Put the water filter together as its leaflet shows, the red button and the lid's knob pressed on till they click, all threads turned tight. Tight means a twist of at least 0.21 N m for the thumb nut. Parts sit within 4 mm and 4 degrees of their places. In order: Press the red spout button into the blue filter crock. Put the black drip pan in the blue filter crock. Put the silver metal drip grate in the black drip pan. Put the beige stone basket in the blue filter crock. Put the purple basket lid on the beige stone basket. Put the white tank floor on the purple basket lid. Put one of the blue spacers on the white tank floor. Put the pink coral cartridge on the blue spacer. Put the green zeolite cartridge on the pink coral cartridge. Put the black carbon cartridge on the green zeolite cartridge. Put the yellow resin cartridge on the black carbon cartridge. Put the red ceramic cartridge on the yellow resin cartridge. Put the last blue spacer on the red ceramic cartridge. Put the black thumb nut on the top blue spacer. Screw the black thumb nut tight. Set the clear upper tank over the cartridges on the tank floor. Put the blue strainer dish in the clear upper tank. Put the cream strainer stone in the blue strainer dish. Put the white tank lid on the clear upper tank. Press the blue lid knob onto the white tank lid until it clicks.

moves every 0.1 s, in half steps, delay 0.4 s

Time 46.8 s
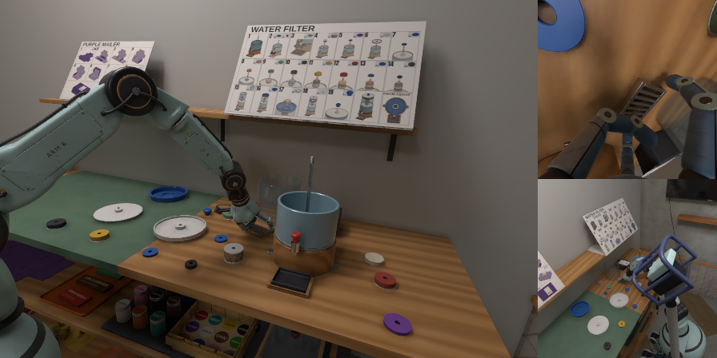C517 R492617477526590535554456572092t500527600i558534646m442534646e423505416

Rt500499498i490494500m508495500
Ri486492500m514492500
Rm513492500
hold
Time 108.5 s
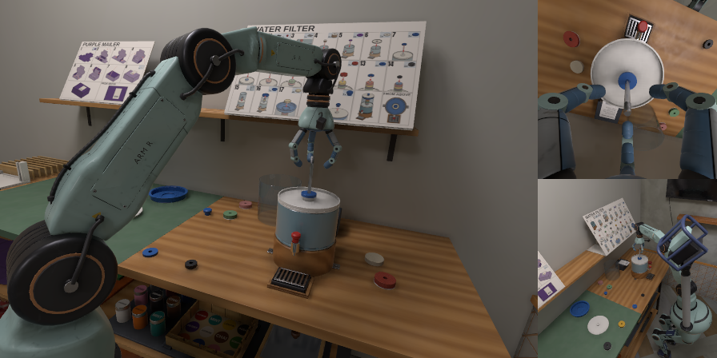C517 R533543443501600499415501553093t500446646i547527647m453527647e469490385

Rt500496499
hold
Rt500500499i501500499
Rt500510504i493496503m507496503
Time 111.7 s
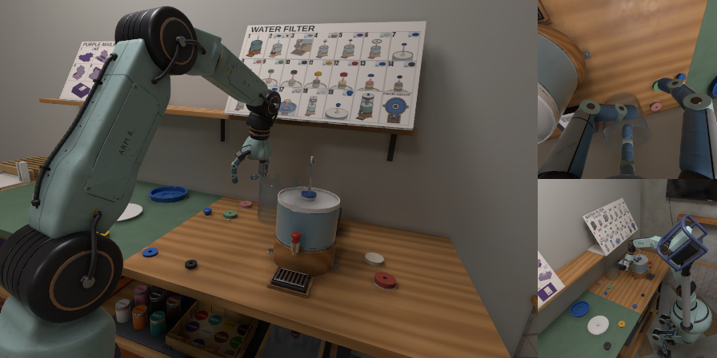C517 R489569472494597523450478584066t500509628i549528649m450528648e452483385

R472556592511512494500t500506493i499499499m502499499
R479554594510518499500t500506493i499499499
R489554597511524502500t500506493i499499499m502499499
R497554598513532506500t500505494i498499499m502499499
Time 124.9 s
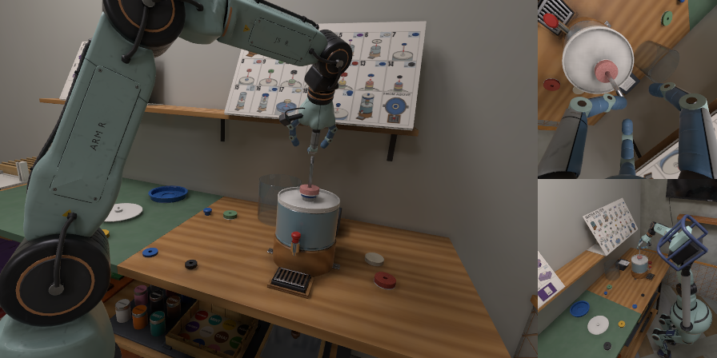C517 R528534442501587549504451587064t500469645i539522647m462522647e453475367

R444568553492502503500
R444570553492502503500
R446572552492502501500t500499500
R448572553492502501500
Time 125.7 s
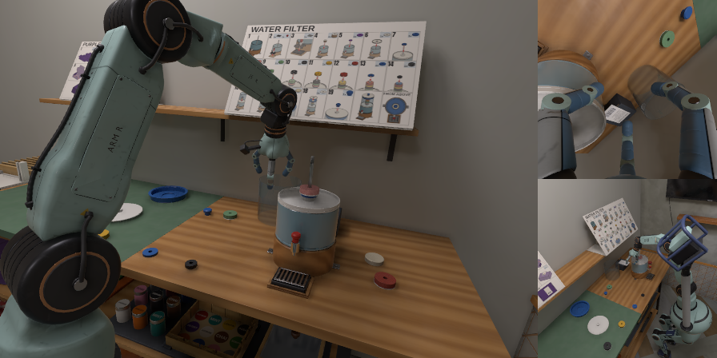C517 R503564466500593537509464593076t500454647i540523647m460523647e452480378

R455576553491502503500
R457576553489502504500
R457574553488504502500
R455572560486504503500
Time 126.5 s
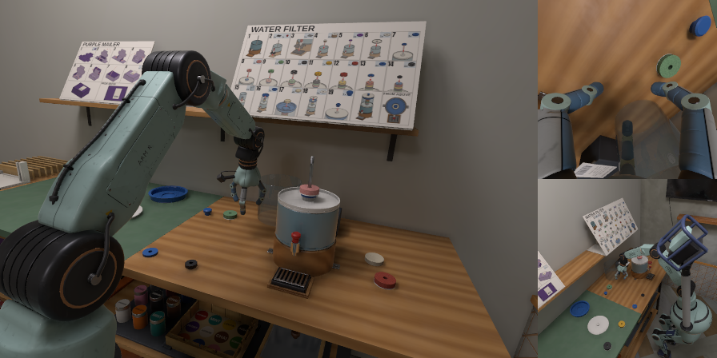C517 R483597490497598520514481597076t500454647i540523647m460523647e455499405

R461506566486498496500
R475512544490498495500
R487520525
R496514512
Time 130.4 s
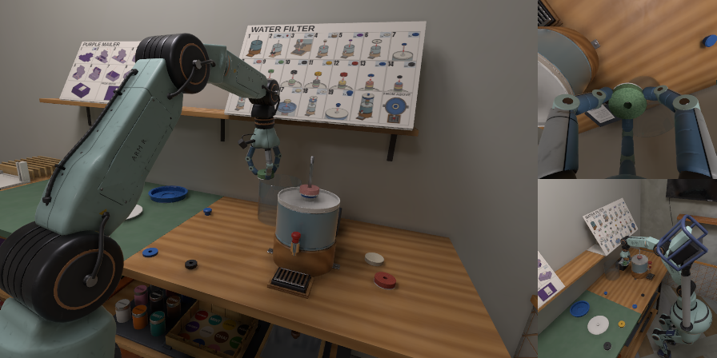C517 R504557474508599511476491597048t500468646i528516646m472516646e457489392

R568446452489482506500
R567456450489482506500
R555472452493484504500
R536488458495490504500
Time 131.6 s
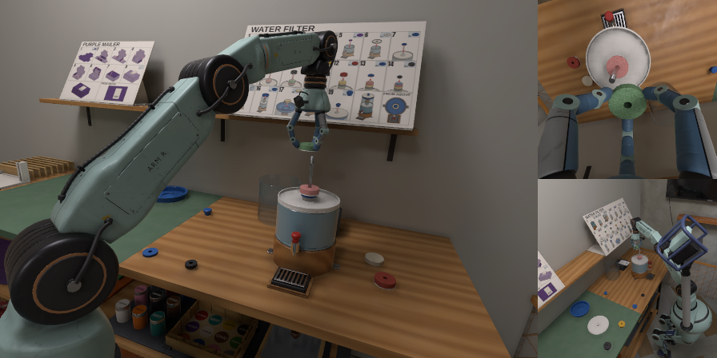C517 R531532451500600500454500589048t500468646i528516646m472516646e474498392

R507504466
R507506459499500503500
R507512464
R506516481
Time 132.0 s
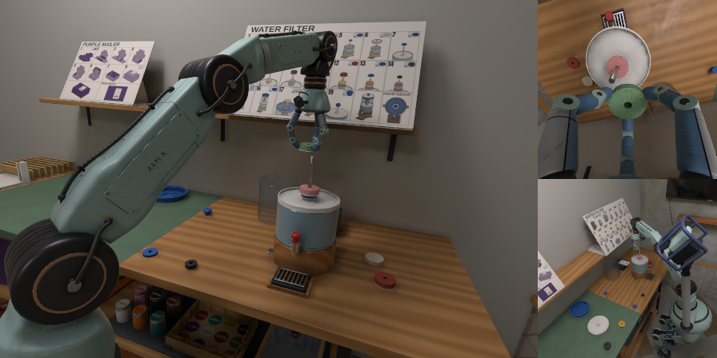C517 R531532451501600500454500589048t500468646i528516646m473517646e473497391

R502514493
R500508500
Ri478489491m521488491
hold
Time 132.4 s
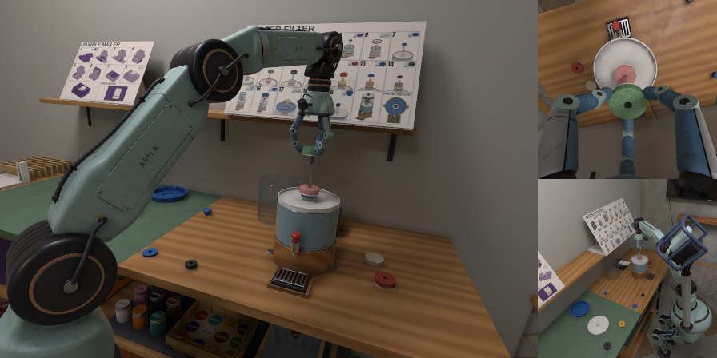C517 R532535443499600499454500589048t500468646i528516646m473517646e471492386

hold
R500516500
R500536500
R499550498
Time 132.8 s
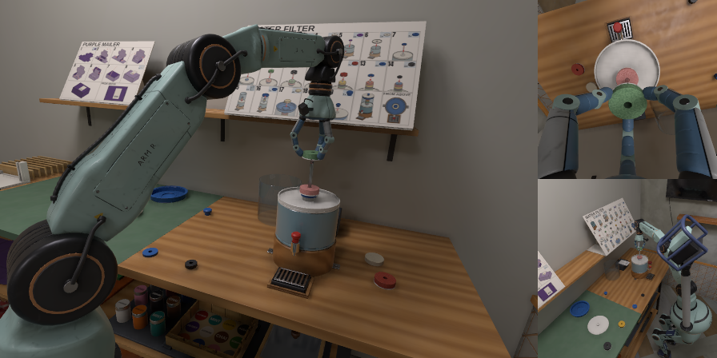C517 R533536443499600499454501589048t500468646i528517646m473517646e471491386

R499554498
R500556500
R500556500
R500546500
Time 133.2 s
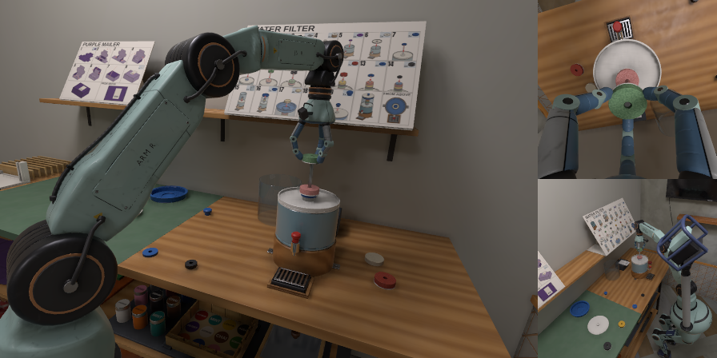C517 R533541443499600499454501589048t500468646i528517646m472517646e470490385

R498532501
R498518501
hold
hold
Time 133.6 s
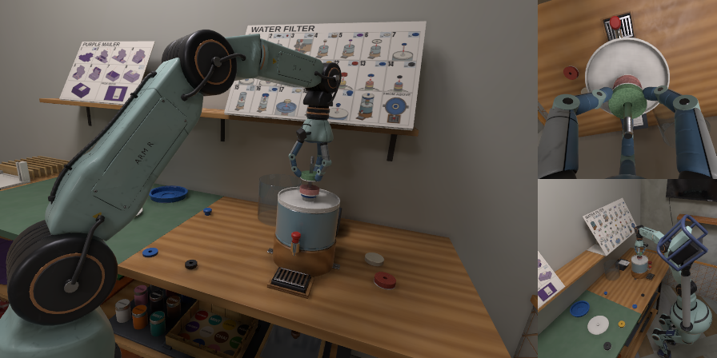C517 R533554443499600499454501589048t500468646i528517646m472517646e469490385

hold
Rt500509497i488493496m512493496
Rt500501500i499499500m501499500
Rt500498500i502501500m498501500
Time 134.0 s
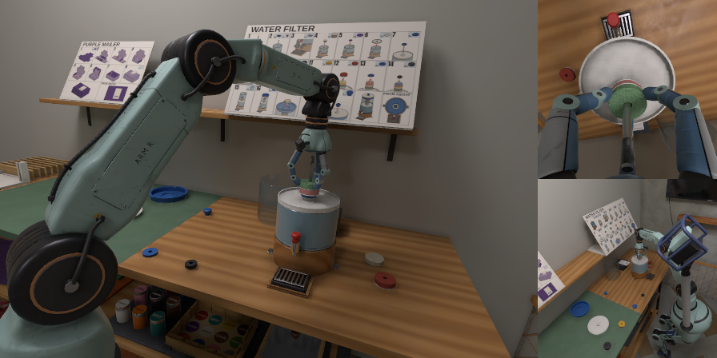C517 R533557443499600499454501589048t500468646i528517646m472517646e469490385

Rt500496500i503502500m497502500
Rt500491500i507505500m492505500
Rt500488500i510506500m489506500
Rt500491500i508504500m492504500
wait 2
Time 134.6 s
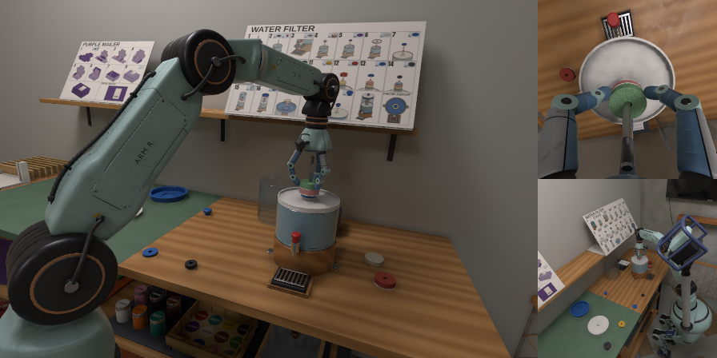C517 R532557443499600499454501589055t500465646i531518646m470518646e469490385

hold
hold
hold
R500488500
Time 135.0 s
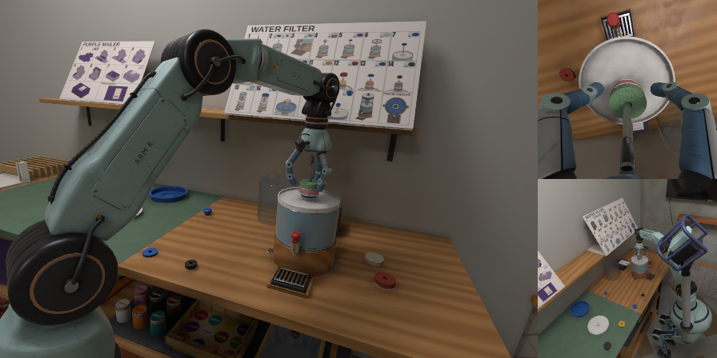C517 R532557443499600499454501589075t500454646i539523646m461523646e469490385

R500464500
R502444499
R502436499
R489446499
R466466501
R442488503
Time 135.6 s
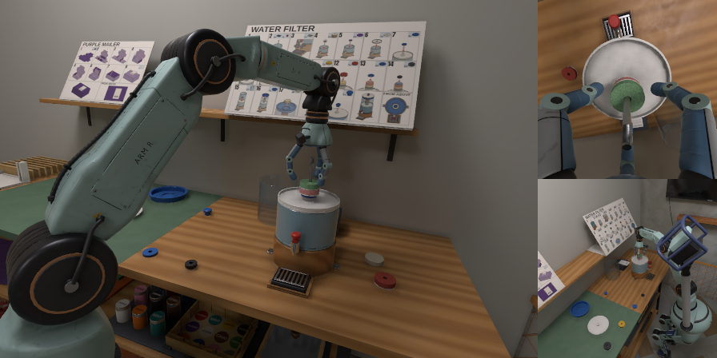C517 R533550443500600499454501589075t500454646i539523646m461523646e469490385

R417512505
R403526506
R399532507498500501500
R399534509
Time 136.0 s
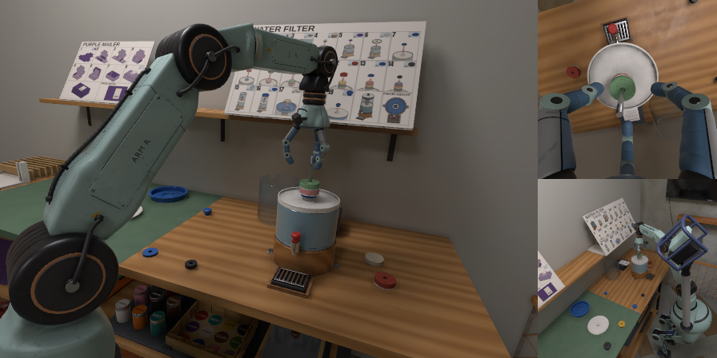C517 R526542443500600499454500589075t500454646i539523646m461523646e464486383

R401536508
R399536509
R400534511
R399534513
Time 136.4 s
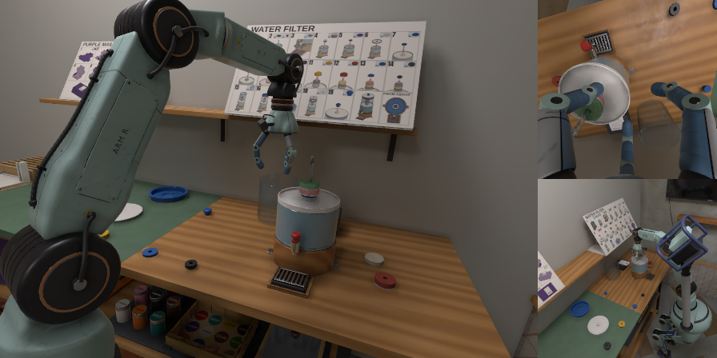C517 R504549445500600498454501589075t500454646i539523646m461523646e451479377

R400534515
R400532515
R402530516
R400530517
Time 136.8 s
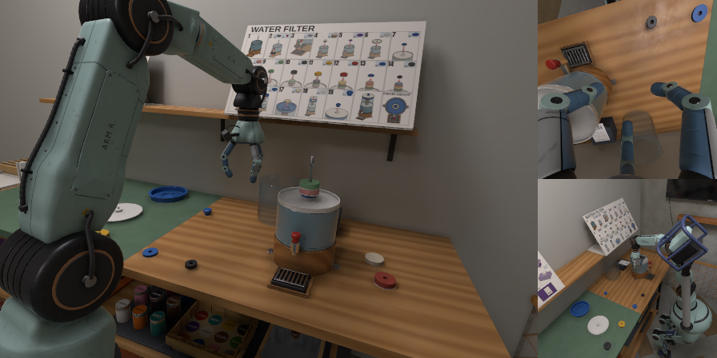C517 R482557447500600498454501589075t500454646i539523646m461523646e444475373

R399530520
R401530521
R399530520500498500500
R399530520
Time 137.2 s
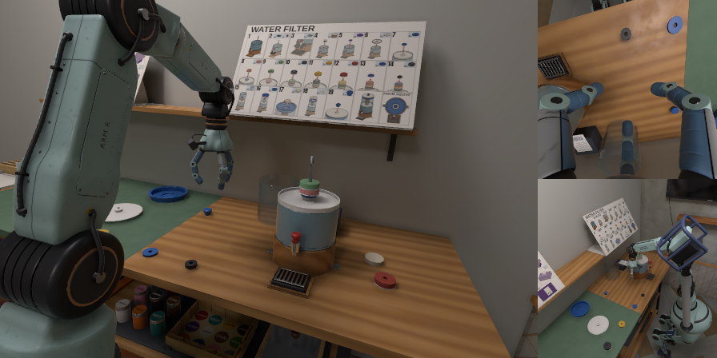C517 R459564451500600498454501589075t500454646i539523646m461523646e439475372

R401528521
R401528521
R401528521
R401530521
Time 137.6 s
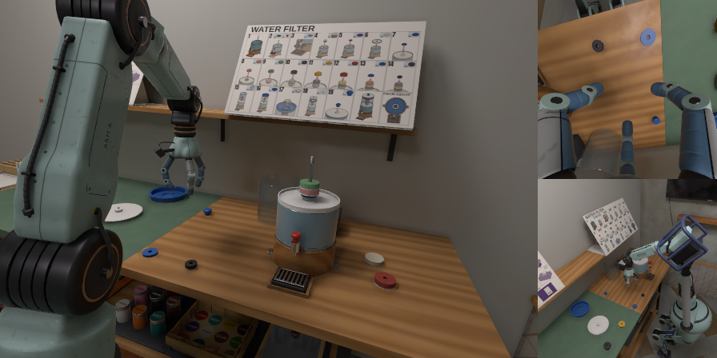C517 R437570455501600498453502588075t500454646i539523646m461523646e436476376

R398530522
R400530521
R401528521503502501500
R401528521
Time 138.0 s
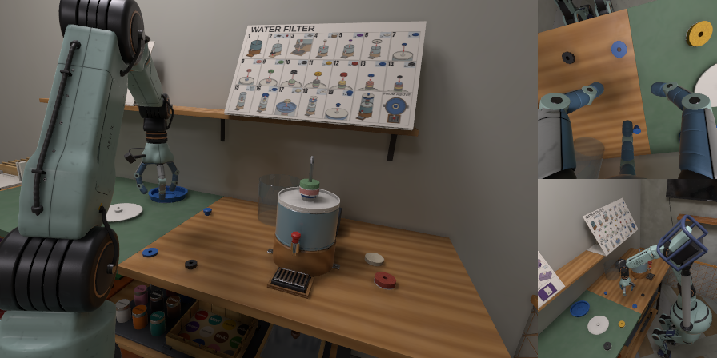C517 R415577460500600498453502588075t500454646i539523646m461523646e431479383

R401528521
R401528521
R401528519500500500500
R399528520
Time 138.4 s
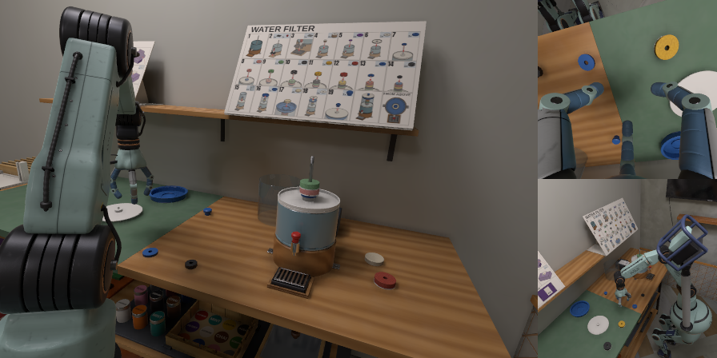C517 R392583465500600499454501589075t500454646i539523646m461523646e422485392

R399528520
R399528520
R399528520
R401528519503500501500
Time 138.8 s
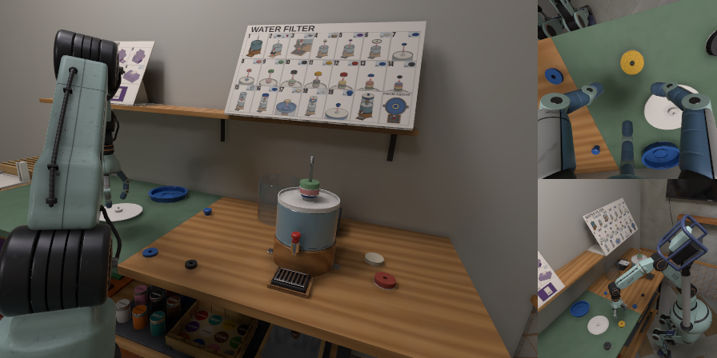C517 R370589469501600499454502589075t500454646i539523646m461523646e410493401

R398530518
R403534518503498501500
R405538518
R417542516
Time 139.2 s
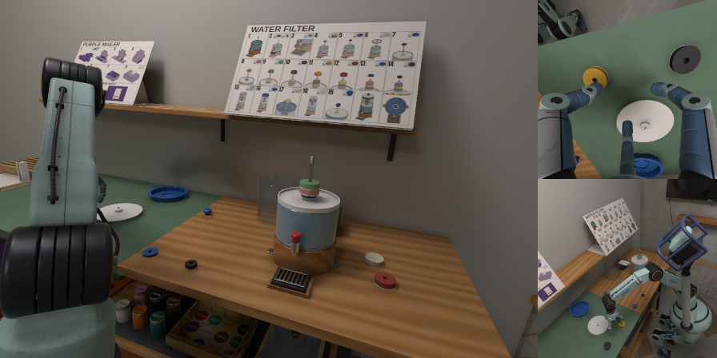C517 R347595473501600499454501589075t500454646i539523646m461523646e396506407

R443540511
R467532507
R488516502
R498504501
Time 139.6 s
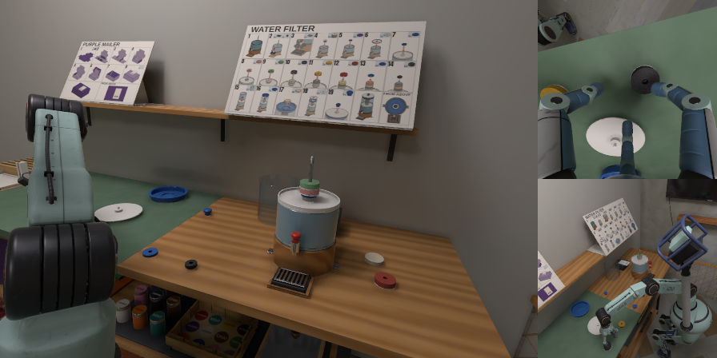C517 R327603477501600499454501589075t500454646i539523646m461523646e381525412

hold
hold
hold
R498516501t500510500i491495500m509495500
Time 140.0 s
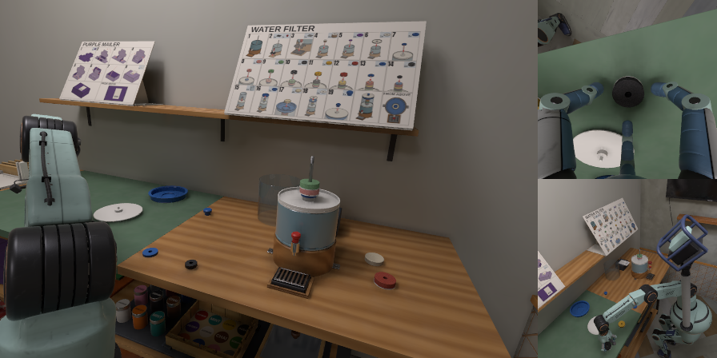C517 R323608478500600500453500589075t500454646i539523646m461523646e378532412

R498532501t500512500i490494500m510494500
R498534501t500512500i490494500m510494500
R500528500t500510500i491494500m509494500
R500518500t500504500i495497499m505497499
Rt500505499i493496498m507496498
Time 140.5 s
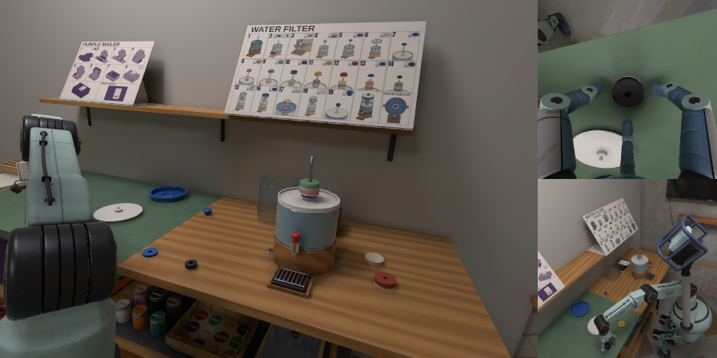C517 R322610478500600500453500588066t500459646i536521646m464521646e377533413

Rt500505498i492495497m508496497
Rt500506498i491495497m509495497
Rt500507498i490495497m510495497
Rt500508498i489494497
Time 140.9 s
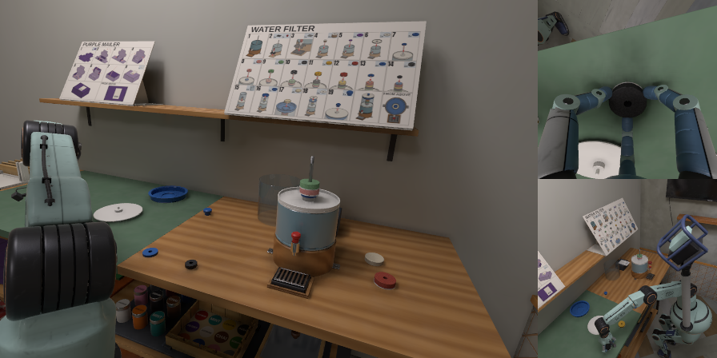C517 R322614478500600500453500589051t500467647i529517646m471517646e377535413

Rt500509497i488493496m512494496
hold
Rt500511496i486492495m514493495
Ri485491495m515492495
R502498499t500512496i484491494m516491494
R510480499t500513496i483490494m517491494
R523460499t500514496i482490493m518490493
R551446495t500515495i481489492m519489492
R579444490t500516495i480488492m520489492
R594450489500500500500
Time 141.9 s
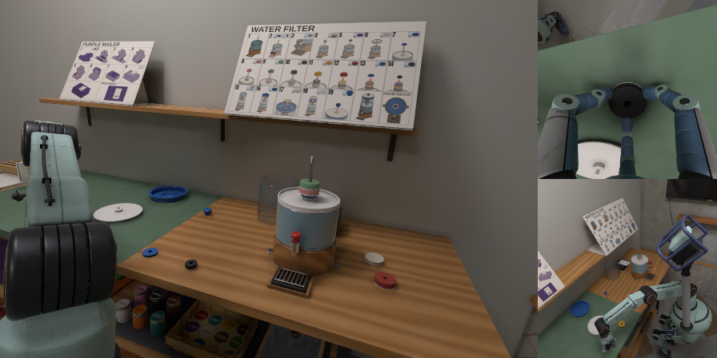C517 R323614478500600500453500589049t500468646i528516646m472516646e378533413

R598454490
R602458491
R600460489
R599460487
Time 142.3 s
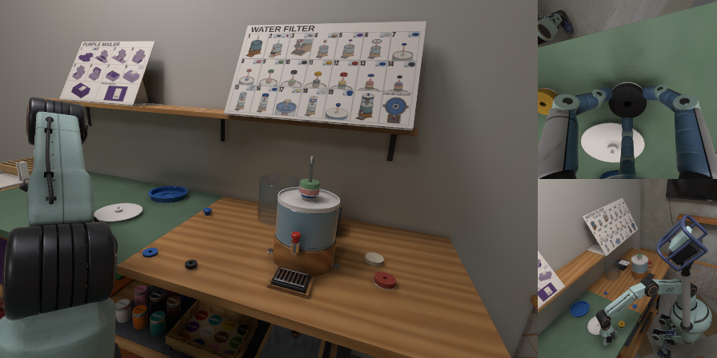C517 R336603476500600500453500588049t500468646i528516646m472516646e389514410

R600462489
R602460489
R602460489
R600460489
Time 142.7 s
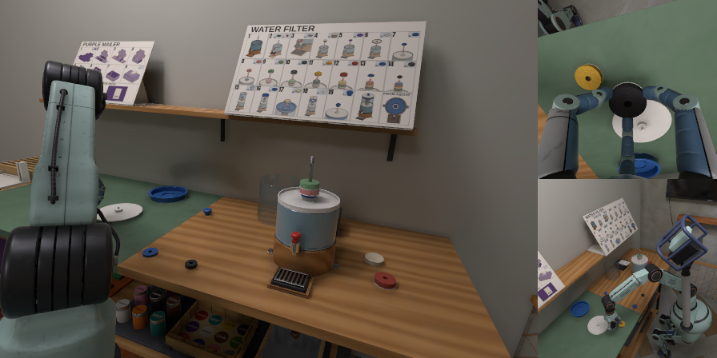C517 R358594474500600501453499588048t500468646i529516646m473516646e404499405

R602460489500502500500
R599460487
R599460487499500498500i479489491m519488492
R598460490
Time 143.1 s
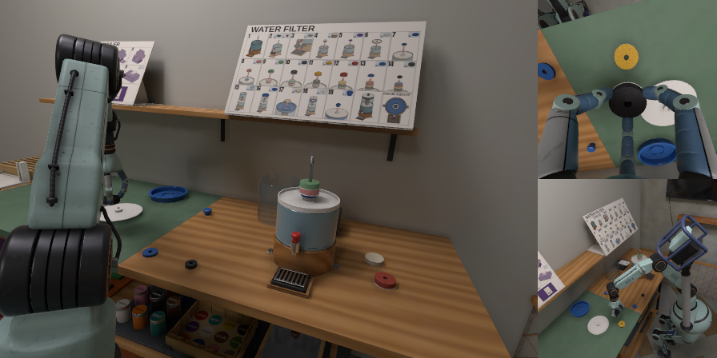C517 R380585471500600501453499588048t500468646i529516646m473516646e417489397

R600458489
R597460488
R599458487
R597458488
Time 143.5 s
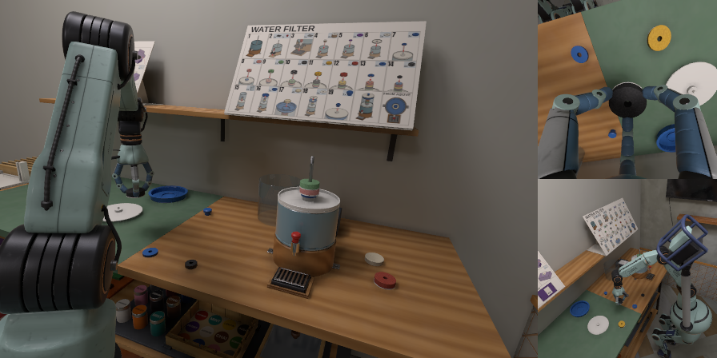C517 R403577468500600501454499589048t500468646i528516646m472516646e427482389

R600458489
R602458489
R598458490
R600458489
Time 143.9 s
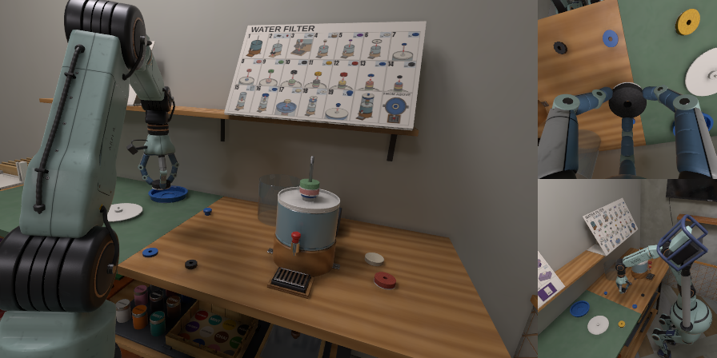C517 R425568466500600501454499589048t500468646i528516646m472516646e434478382

R598460490
R600460489
R600460489
R599462492
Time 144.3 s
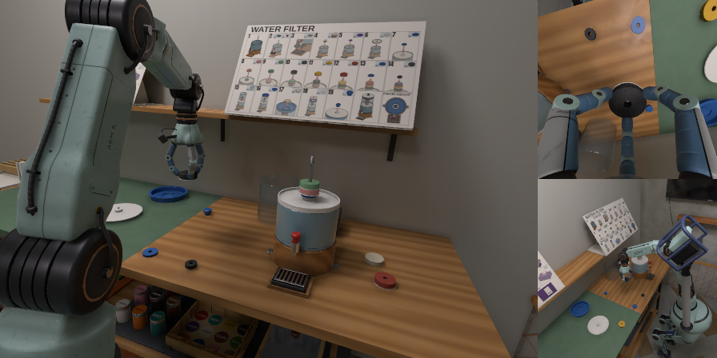C517 R447558463500600501454499589048t500468646i528516646m472516646e438477378

R601464491498500501500
R605464492
R605464492499500498500
R602466491
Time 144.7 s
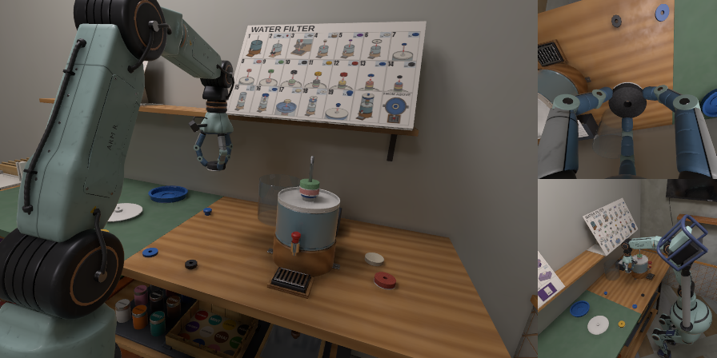C517 R469549460500600501454499589048t500468646i528516646m472516646e443478378

R601470491
R605470492
R605472492
R602476489
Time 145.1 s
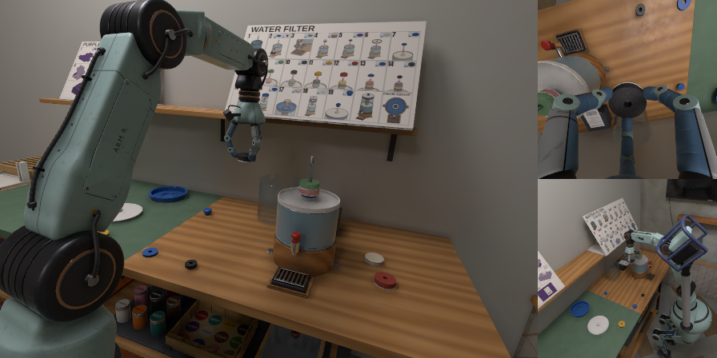C517 R492541458499600500454500589048t500468646i528516646m472516646e451482383

R599480486
R582488481
R556496479
R525500485
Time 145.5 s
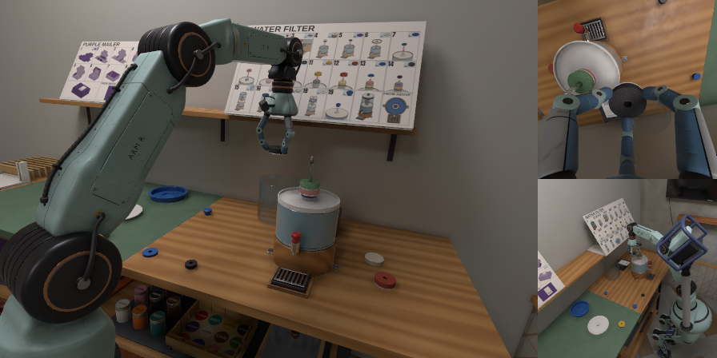C517 R515534456500600500454500589048t500468646i528516646m472516646e465491390

R507500496
hold
hold
hold
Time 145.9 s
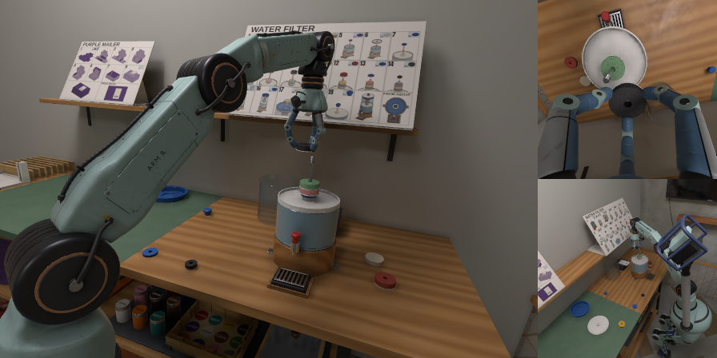C517 R530532451500600500454500589048t500468646i528516646m472516646e474498392

hold
R502500482
R507502466
R507506459t500516494i480488492
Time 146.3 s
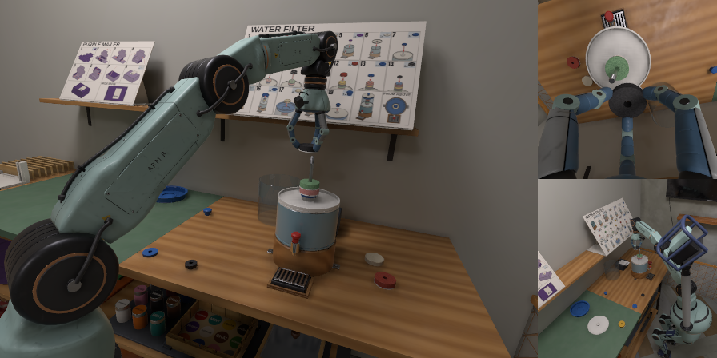C517 R531532451500600500454500589048t500468646i528516646m472516646e474498392

R509510463497500499500
R506512479
R503514495
R500510500
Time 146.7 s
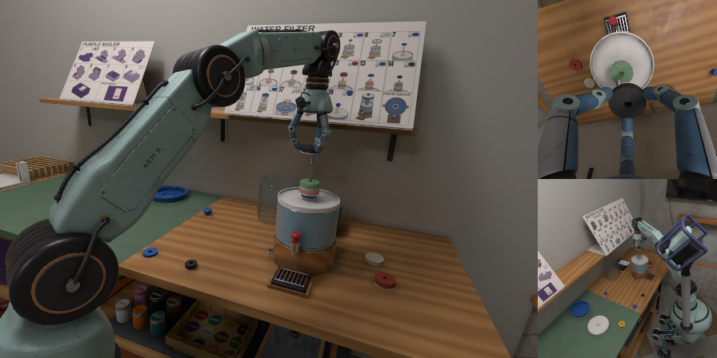C517 R532533445500600500454500589048t500468646i528516646m472516646e472493387

hold
hold
R500520500
R500540500
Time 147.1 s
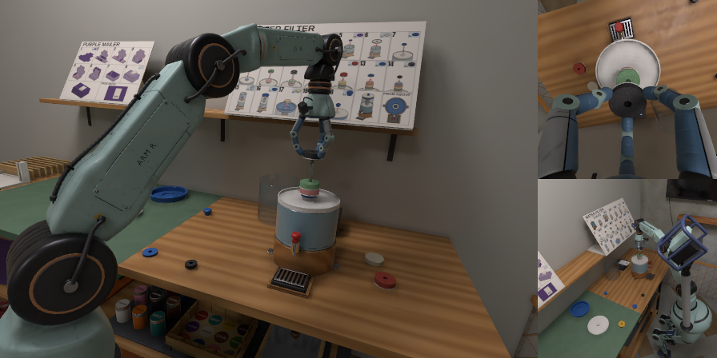C517 R533536443501600499454501589048t500468646i528516646m472516646e470491386

R500554500
R500560500
R498552501
R498540501
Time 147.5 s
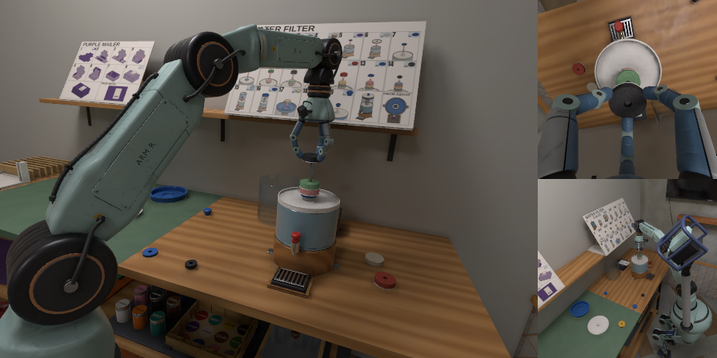C517 R533540443501600499454502589048t500468646i528516646m472516646e469490385

R500520500
R500506500
hold
hold
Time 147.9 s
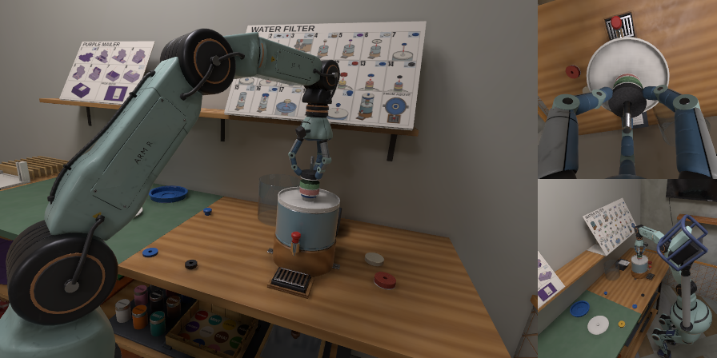C517 R533551443501600499454502589048t500468646i528516646m472516646e468490385

Rt500508498i490494497m510494497
Rt500501500i499500500m501500500
Rt500498500i502501500m498501500
Rt500496500i503502500m497502500
Rt500490500i509505500m491505500
Rt500488500i510506500m489506500
